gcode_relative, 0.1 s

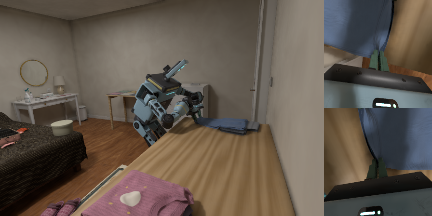R 453 -29 808, 32 22 -92, 94 3 33, 6. L 447 107 809, 33 -19 -92, -94 -3 -33, 4. Base. Camera 1041 -1569 1333, -51 83 -24, 85 52 -4

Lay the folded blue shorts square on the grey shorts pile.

T1 G91 G1 X1.3 Y0.2 Z8.1 A-0.1 B0.5 C-0.2 S7.4
T2 G91 G1 X1.3 Y-0.2 Z8.5 A-0.1 B0.5 C0.0 S6.6
